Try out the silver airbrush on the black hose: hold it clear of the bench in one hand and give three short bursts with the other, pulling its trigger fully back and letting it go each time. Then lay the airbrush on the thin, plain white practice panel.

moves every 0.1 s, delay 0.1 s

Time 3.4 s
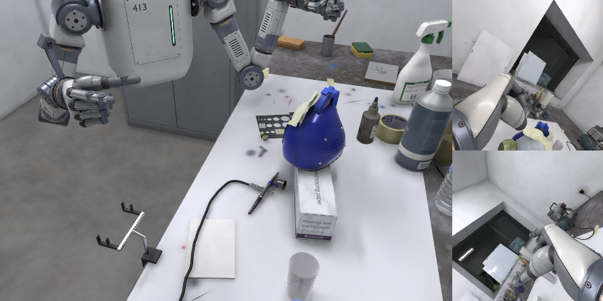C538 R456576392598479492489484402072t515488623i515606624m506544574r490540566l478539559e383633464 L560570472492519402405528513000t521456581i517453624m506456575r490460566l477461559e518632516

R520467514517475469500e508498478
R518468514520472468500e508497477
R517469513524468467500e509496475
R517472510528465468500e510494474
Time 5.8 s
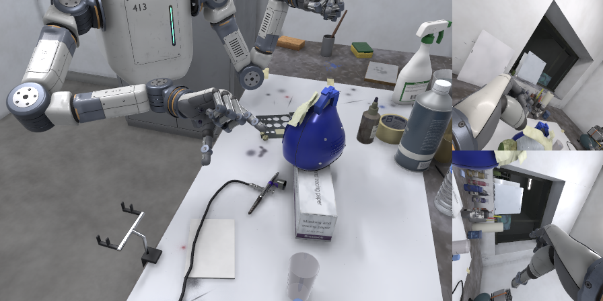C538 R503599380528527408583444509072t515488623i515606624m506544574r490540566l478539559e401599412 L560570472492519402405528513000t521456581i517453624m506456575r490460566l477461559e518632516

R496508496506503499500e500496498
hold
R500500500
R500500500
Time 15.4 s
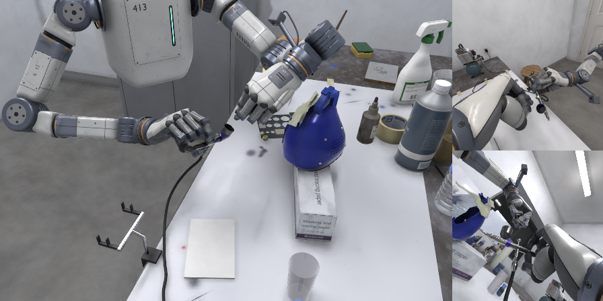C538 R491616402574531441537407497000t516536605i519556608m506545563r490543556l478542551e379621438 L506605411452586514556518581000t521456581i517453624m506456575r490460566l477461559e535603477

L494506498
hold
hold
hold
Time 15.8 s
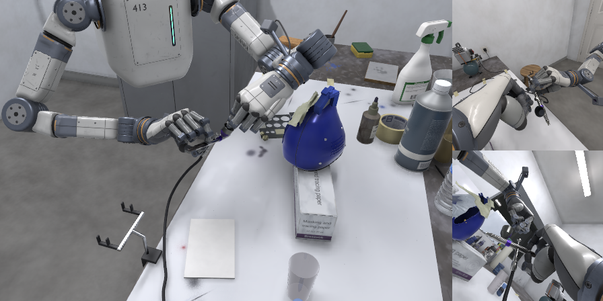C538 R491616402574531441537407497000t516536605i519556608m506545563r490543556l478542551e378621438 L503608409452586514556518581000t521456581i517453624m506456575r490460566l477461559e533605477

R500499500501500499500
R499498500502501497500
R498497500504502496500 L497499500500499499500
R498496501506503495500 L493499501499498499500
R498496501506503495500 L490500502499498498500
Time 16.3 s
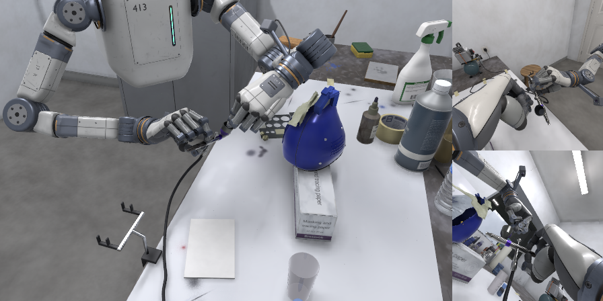C538 R491616402574531441534406493000t516536605i519556608m506545563r490543556l478542551e379621439 L503607409452587513555518581000t521456581i517453624m506456575r490460566l477461559e533605477

R499498500504502497500 L490501502499498498500
L492504502
R500499500 L494507502500499499500
L496508502
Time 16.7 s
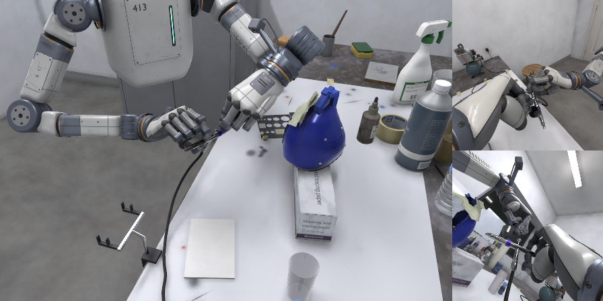C538 R490614402574531440529405487000t516536605i519556608m506545563r490543556l478542551e379623440 L499608410454588511554518582000t521456581i517453624m506456575r490460566l477461559e532607479

L497507501
L499505501
hold
L500500500
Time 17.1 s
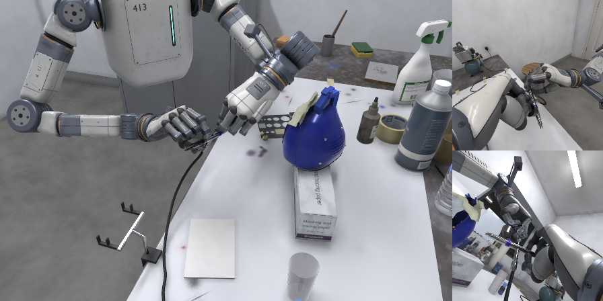C538 R490614402574531440529405487000t516536605i519556608m506545563r490543556l478542551e379623440 L497611411454588511553517583000t521456581i517453624m506456575r490460566l477461559e532609480

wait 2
L500501500
L499503499
L495502494
L491499489
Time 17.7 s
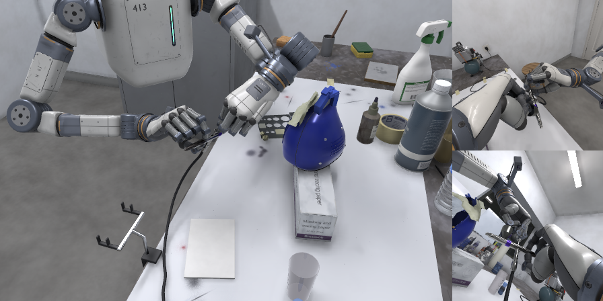C538 R490614402574531440529405487000t516536605i519556608m506545563r490543556l478542551e379623440 L497612410454588511553518583000t521456581i517453624m506456575r490460566l477461559e532610480

L489498486i500498501
L488498485i499497501
L489498486i498491503
Rt506520487 L489498488t500499500i498490504
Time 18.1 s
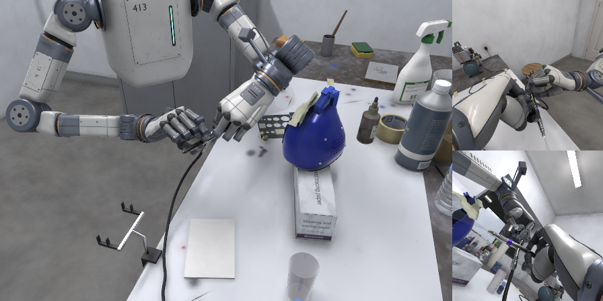C538 R489614401574531439528405487000t516536605i519556608m506545563r490543556l478542551e379623440 L494611406455588511553517583000t521456580i519463620m506456575r490460566l477461559e529608476

L492499492i497487506
Li497483508
Li496481508
Li496479509
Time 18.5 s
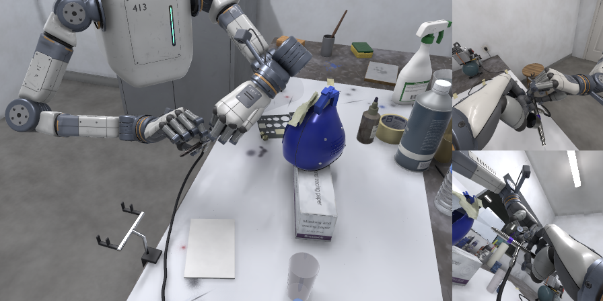C538 R489615400573531439528405486000t516535605i519556608m506545563r490543556l478542551e379622440 L493611403455588511553517583000t521457580i520467618m506456575r490460566l477461559e528607473

Rt504520488 Li496479508
L497500501t501497499i496477508
L502501508i496476508
L506502513i496475507
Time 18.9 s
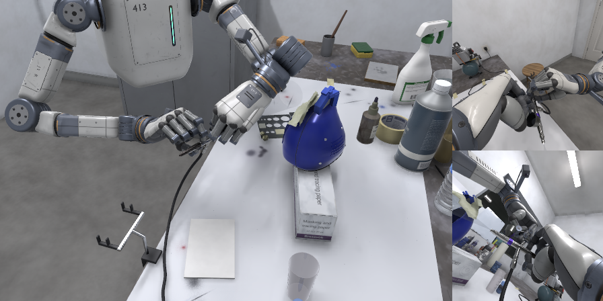C538 R489615400573530439528405487000t515536606i519556608m506545563r490543556l478542551e379622440 L493611403455589511553517583000t521457581i519463620m506456575r490460566l477461559e529607474

L508504515i496477506
L507503513t500499500i497478505
L505502510i497479504
L503501506
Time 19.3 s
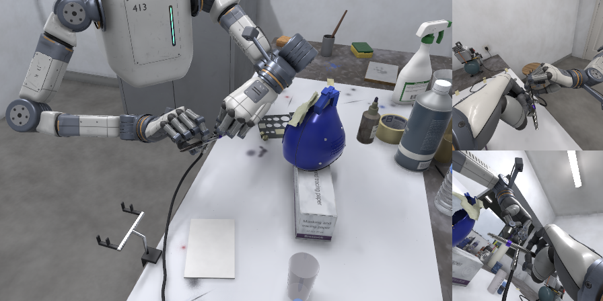C538 R490614401574531440529405487000t515536605i519556608m506545563r490543556l478542551e379623440 L497612409454588510553518583000t521455580i517448626m506456575r490460566l477461559e531609479

L501501502t500501500i498485502
Li498489501
Li499492501
Li499494501
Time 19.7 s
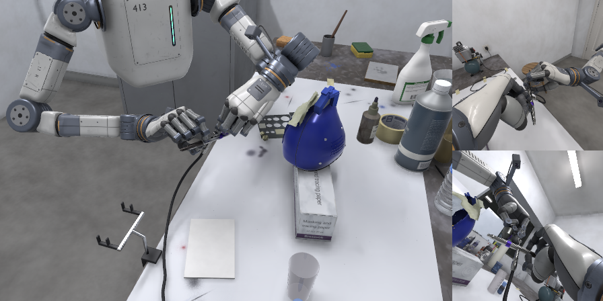C538 R490615401574531440529405487000t515536605i519556608m506545563r490543556l478542551e379623440 L498612411454588511553518583000t521456580i515440628m506456575r490460566l477461559e532610481

Li499495501
Li499496500
Li500497500
Li500499500
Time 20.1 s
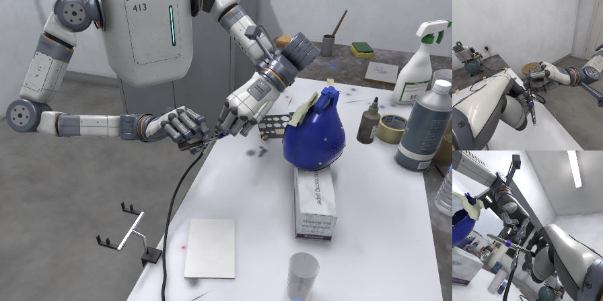C538 R490614401574531440529405487000t515536605i519556608m506545563r490543556l478542551e379623440 L498612411454588511553518583000t521456580i516442627m506456575r490460566l477461559e532610481

hold
Li500498500
L499500499i500499500
Li499500500
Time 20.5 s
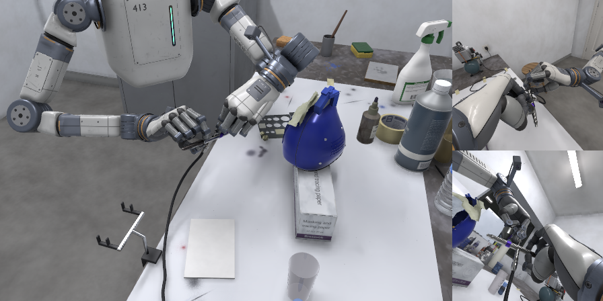C538 R490614402574531440529405487000t515536605i519556608m506545563r490543556l478542551e379623440 L498612411454588511553518583000t521456580i516446626m506456575r490460566l477461559e532610481

Li500501500
Li500501500
Li500501500
Li500502499
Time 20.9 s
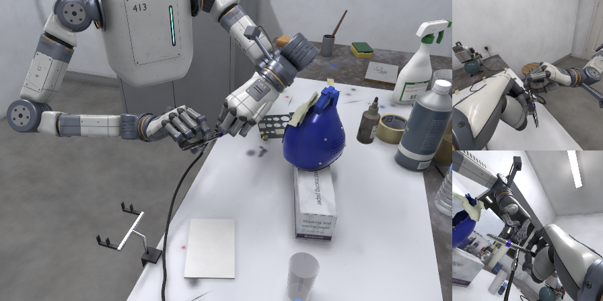C538 R490614402574531440529405487000t515536605i519556608m506545563r490543556l478542551e379623440 L497612411454588511553518583000t521456580i517449626m506456575r490460566l477461559e532610480

Li500503499
hold
L501500500
L500500497i500499500
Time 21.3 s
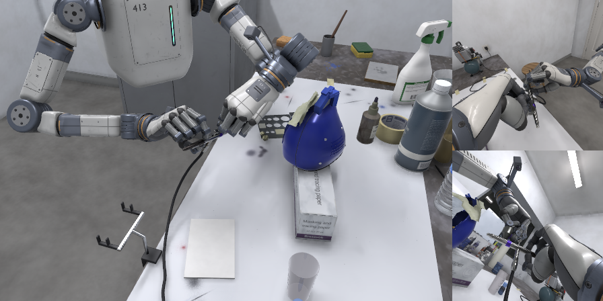C538 R490614402574531440529405487000t515536605i519556608m506545563r490543556l478542551e379623440 L497612411454588511553518583000t521456580i517453624m506456575r490460566l477461559e532610480

L496499492
L491498487
L488498485i500498501
L487497485i499493502
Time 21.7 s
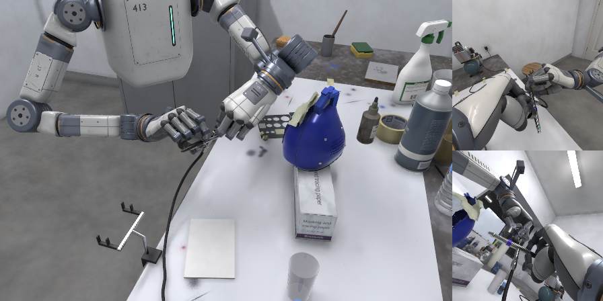C538 R490614401574531440528405487000t515536605i519556608m506545563r490543556l478542551e379623440 L495612407455588511553517583000t521457581i518458622m506456575r490460566l477461559e531609478

L488498487
L489499489t500498499i498488504
Lt500497499i497486505
L494499496i497485505
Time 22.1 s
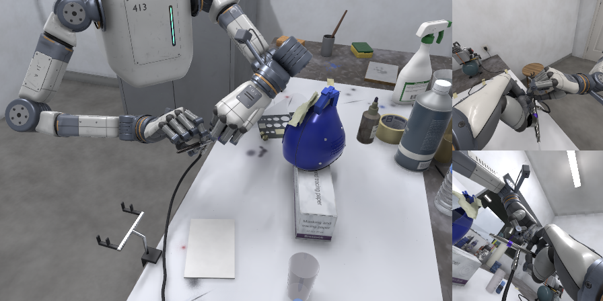C538 R489614400573530439528405486000t513536605i519556608m506545563r490543556l478542551e379622440 L493611403455589511553516583000t521458581i519462620m506456575r490460566l477461559e528607474

Lt500496499i497483506
Li496481507
L496500501t500496499i496480507
L502501508t500496499i496481507
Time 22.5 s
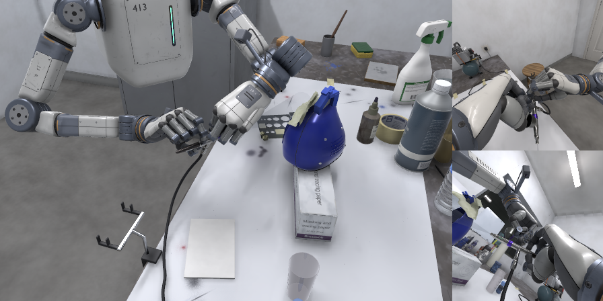C538 R489614400573531439528405486000t514535605i519556608m506545563r490543556l478542551e379622440 L493611403455589511553517583000t521456580i519463620m506456575r490460566l477461559e528606473

L507502515
R504499505500499500500 L509503518t500499500i497482506
L508503516t500501500i497482505
L508502513i497486503
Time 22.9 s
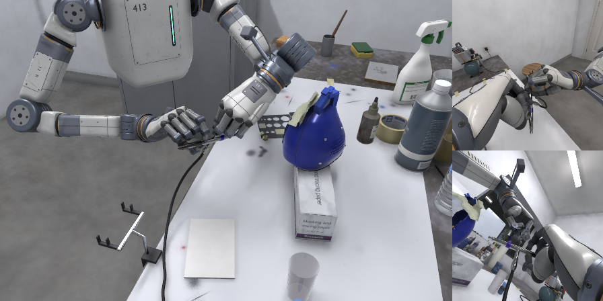C538 R490614401574531440528405487000t514535606i519556609m506545563r490543556l478542551e379623440 L496611409454588510553518583000t521454580i517448626m506456575r490460566l477461559e531609478

L506502509
L503501505
Li499498500
L500500499i499500500
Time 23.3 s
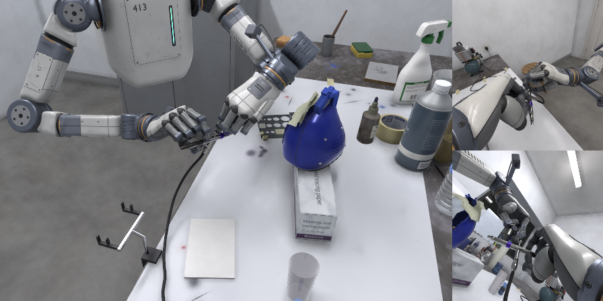C538 R490614402574531440528405487000t514535606i519555609m506545563r490543556l478542551e379623440 L498612412454588510553518583000t521455580i515441627m506456575r490460566l477461559e532610481

Li500501500
L499500498i500502500
Li500503499
L499501499i500504499
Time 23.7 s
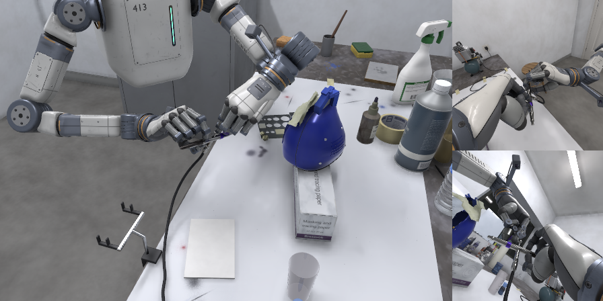C538 R490614402574531440528405487000t514535606i519555609m506545563r490543556l478542551e379623440 L498612412454588511553518583000t521455580i516444627m506456575r490460566l477461559e532610481

L499501499i501505499
L499501498i501506499
Li500503499
L500500499i499500500
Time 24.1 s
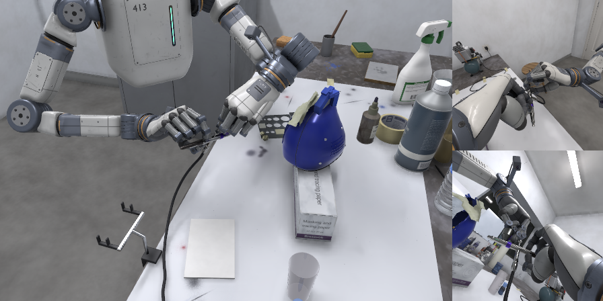C538 R490614402574531440529405487000t514535606i519555609m506545563r490543556l478542551e379623440 L498612411454588511553518583000t521455580i517450625m506456575r490460566l477461559e532610481

L500500499i499498501
hold
R500500500 Li500502499
hold
hold
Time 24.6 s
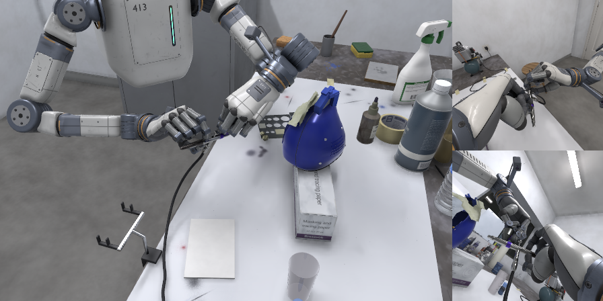C538 R490614402574530440528405487000t515535606i519555608m506545563r490543556l478542551e379623440 L498612411454588511553518583000t521455580i517451625m506456575r490460566l477461559e532610480

L500500497499505500500
L500500494499509500500
L500499494499510500500
L501499495499510499500
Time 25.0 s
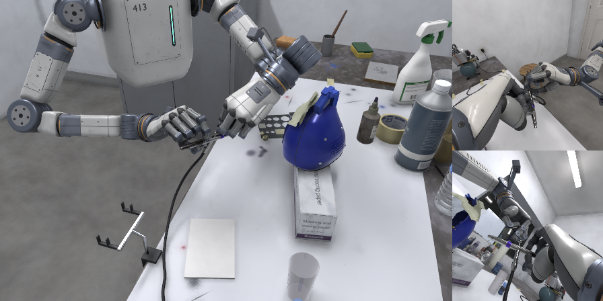C538 R490614402574531440528405487000t515535606i519555608m506545563r490543556l478542551e380623440 L498612409455588513559518579000t521456580i517453624m506456575r490460566l477461559e531608478

Li500498501
L500500499500502500500
hold
hold
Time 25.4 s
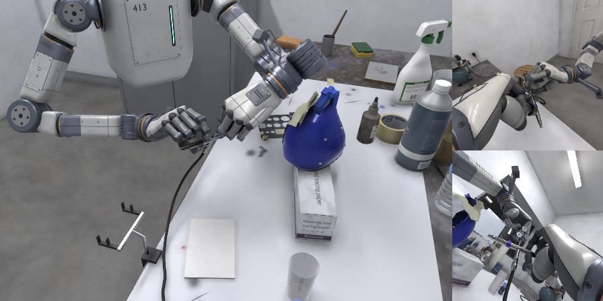C538 R490614402574531440528405487000t515535606i519555608m506545563r490543556l478542551e379623440 L498612408457589517566518573000t521456580i517452624m506456575r490460566l477461559e530605474

L495499495
L490499490
L486498487
L486497487i499495502
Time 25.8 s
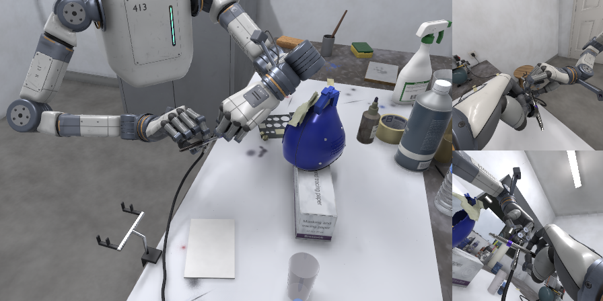C538 R490614401574530440528405487000t515535606i519555608m506545563r490543556l478542551e379623440 L496612406457589517566518573000t521456580i518458623m506456575r490460566l477461559e529604472

L486498488i499494502
L487499490i498491504e496495494
L490499493t501499500i497487506
Rt504520487i505480485 Li496483508
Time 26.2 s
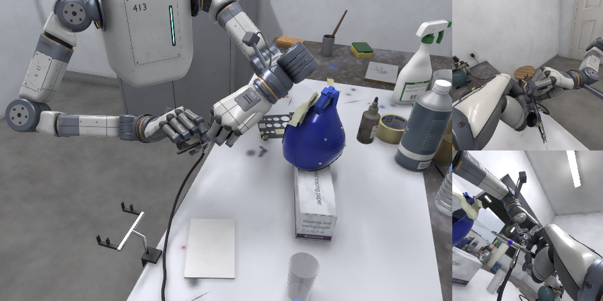C538 R489614401574530440528405486000t515535606i519555608m506545563r490543556l478542551e379622440 L492611402457589517566518573000t521457580i520467617m506456575r490460566l477461559e527602469

Li495477509
Rt506520487 Li495476509
Lt500498499i495474509
L498501501t500497499i495473509
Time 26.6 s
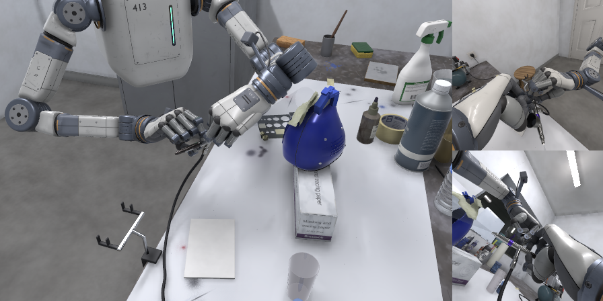C538 R489615400574530439528405486000t514535606i519556608m506545563r490543556l478542551e379622440 L492611402458589517566518573000t521457581i520465619m506456575r490460566l477461559e527601469

L504502508i494472509
L509502513i494472508
L511503515i495474506
L510503512t500501500i495477505
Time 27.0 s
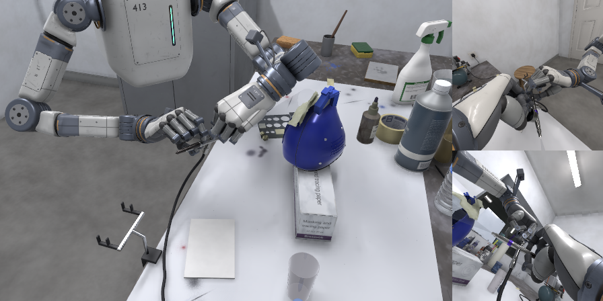C538 R489615401574531440528405486000t515535606i519555608m506545563r490543556l478542551e379622440 L495611405457589517566518573000t521455580i518455623m506456575r490460566l477461559e530603472

L507503510i496482503
L505500506i497488501
L505496502i498493500
L504492499i499497500
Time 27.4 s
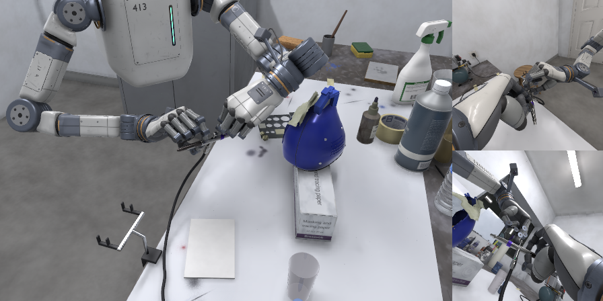C538 R490615401574531440528405487000t516535606i519555608m506545563r490543556l478542551e379623440 L499611410457589517566519573000t521456580i515439628m506456575r490460566l477461559e532605476

L505488497i499498500
L505485497i499499500
L505485497i501505499
L503489497i501509498
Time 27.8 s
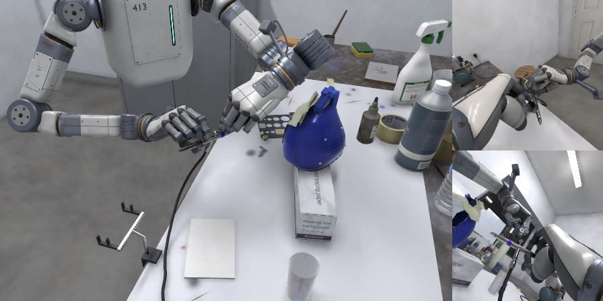C538 R490614402574531440528405487000t516535606i519555608m506545563r490543556l478542551e379623440 L501607409457589517566519573000t521456580i515441627m506456575r490460566l477461559e533601474

L501495499i501509498
hold
hold
Li500501500
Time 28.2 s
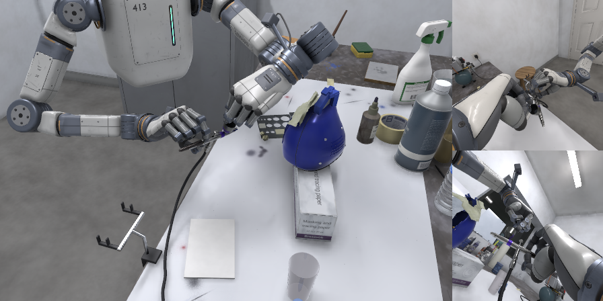C538 R490614402574531440528405487000t516535606i519555608m506545563r490543556l478542551e379623440 L502604408457589517566519573000t521456580i517451625m506456575r490460566l477461559e533599472

R500501499501500501500t503520488 L501497499
R500502496502499503500 L503490498
R500505492504497505500 L507481501499498501500
R499509487507495508500 L512473506499494502500
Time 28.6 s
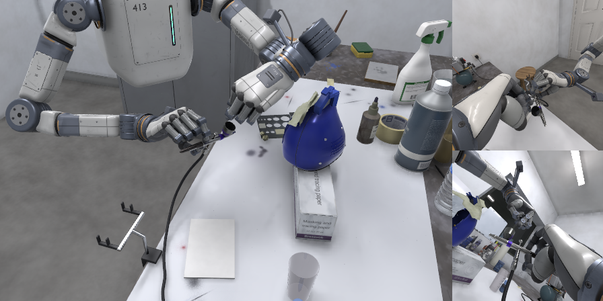C538 R490615401574534442532406485000t515535606i519555608m506545563r490543556l478542551e379622440 L503600408457589516566519573000t521456580i517453624m506456575r490460566l477461559e533598472

R499511484509495511500 L515474513499490503500
R500512483510494513500 L517481521498486505500
R500513483511493513500 L517488525498483506500
R500513480512493513500 L518490527499482506500
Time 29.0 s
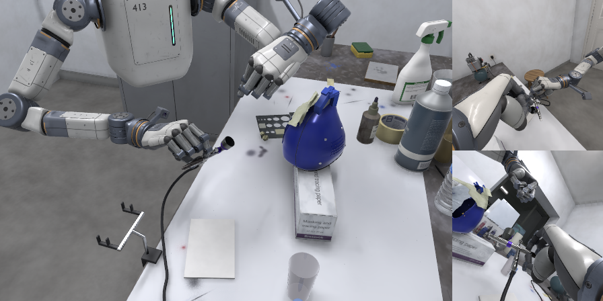C538 R490621394571554455549416477000t515535606i519555608m506545563r490543556l478542551e377616433 L509591414450586505551524583000t521456580i517453624m506456575r490460566l477461559e538598478

R499513481512494513500 L517490527499483506500
R499514481511494514500 L516490527498483507500
R500514481511493514500 L516490526498484506500
R501513480511493513500 L515491524498485506500
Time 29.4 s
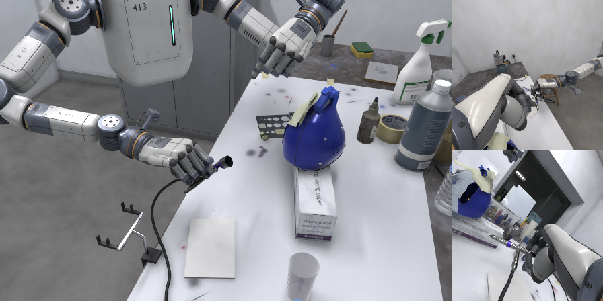C538 R490629387562574472567432470000t515535606i519555608m506545563r490543556l478542551e377600420 L516586425442581488524531592000t521456580i517453624m506456575r490460566l477461559e543605494

R501513480512494513500 L512492520499487505500
R501513481512494513500 L508495514500492503500
R501513480511493513500 L505497507500496502500
R501514480511493513500 L502499502500498501500
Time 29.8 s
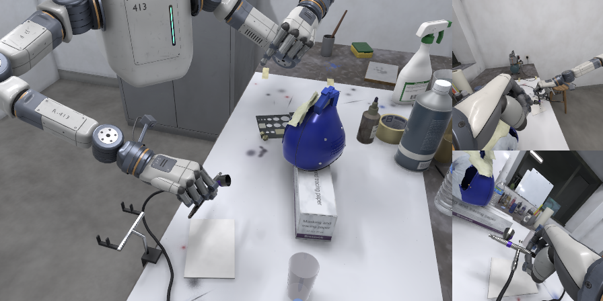C538 R490636379547588492582453468000t515535606i519555608m506545563r490543556l478542551e386581410 L521583432441577477506533594000t521456580i517453624m506456575r490460566l477461559e545608505

R501514480511494513500
R501514479510494514500e548482496 L500501500
R501517483508494512500e539502499
R500523489506496508500e527518500 Le500500501
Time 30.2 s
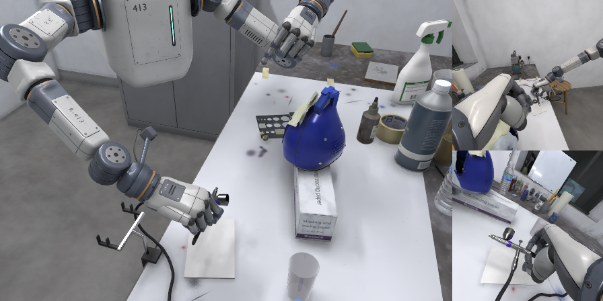C538 R489642371529595510592475471000t515535606i519555608m506545563r490543556l478542551e406567406 L521583433440577476505533594000t521456580i517453624m506456575r490460566l477461559e545608506

R499525494504498505500e517524501
R500522497e507523502
R500515498
hold
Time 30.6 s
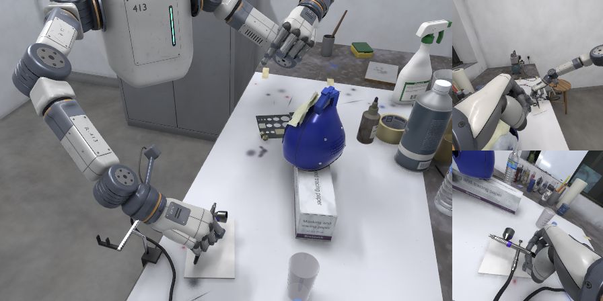C538 R489652369523596516595482473000t515535606i519555608m506545563r490543556l478542551e414576406 L521583433440577476505533594000t521456580i517453624m506456575r490460566l477461559e545608506

hold
R500499500
hold
R500502500
R500507500
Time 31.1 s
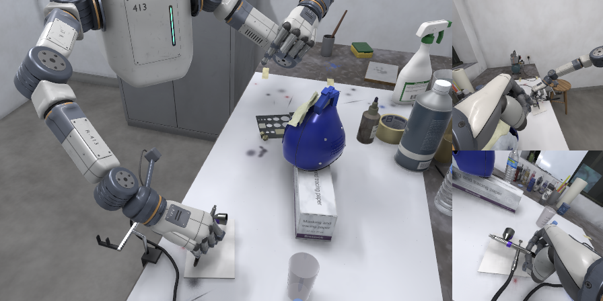C538 R489653369523596515594482473000t515535606i519555608m506545563r490543556l478542551e414578406 L521583433440577476505533594000t521456580i517453624m506456575r490460566l477461559e545608506

R501510500
R501511499
R501510499
R501508499
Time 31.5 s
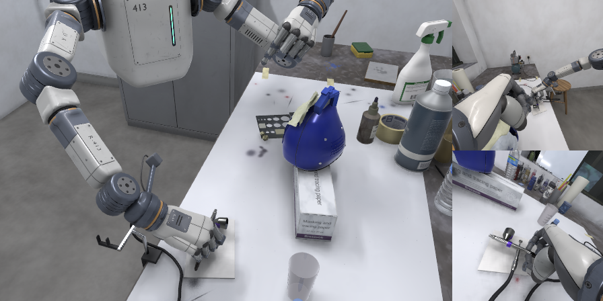C538 R489657369523596515594482473000t515535606i519555608m506545563r490543556l478542551e416581407 L521583433440577476505533594000t521456580i517453624m506456575r490460566l477461559e545608506

R500506500
R500505500
R500504500
hold
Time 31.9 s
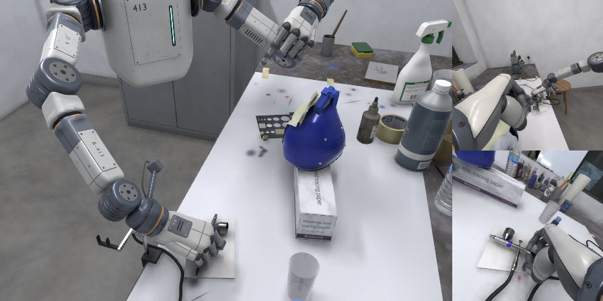C538 R490660368523596515594482473000t515535606i519555608m506545563r490543556l478542551e417584408 L521583433440577476505533594000t521456580i517453624m506456575r490460566l477461559e545608506

Rt502511495i502489493
Rt499500500i500499500
Rt500498500i499502500
Rt501496500i497504500
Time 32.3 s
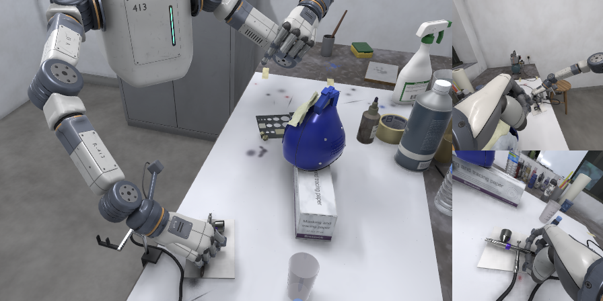C538 R490660368523596515594482473000t514535606i522556609m506545563r490543556l478542551e418585408 L521583433440577476505533594000t521456580i517453624m506456575r490460566l477461559e545608506

Rt501490500i499511499m500499503r500499502l500499501
Rt501488501i498513498m500500506r500497503l501497503
Rt502490502i498508499m500499507r500498506l501498505
Rt502494500i498502499m500500506r500499504l500499503
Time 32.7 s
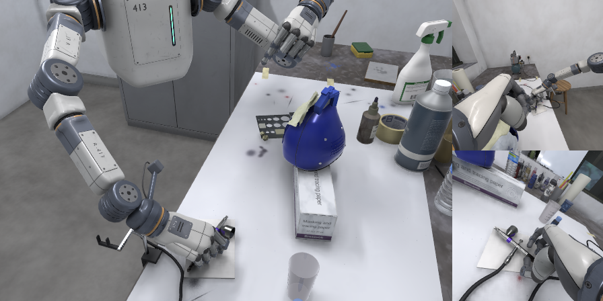C538 R490660368523596515594482473015t515526606i519567608m506544566r490541558l478540552e418585408 L521583433440577476505533594000t521456580i517453624m506456575r490460566l477461559e545608506

Rt502496500i499499500m500500505l500500502
Rr500500502l500500502
Rt501499500i500499500
Rm500500501r500500502l501500502
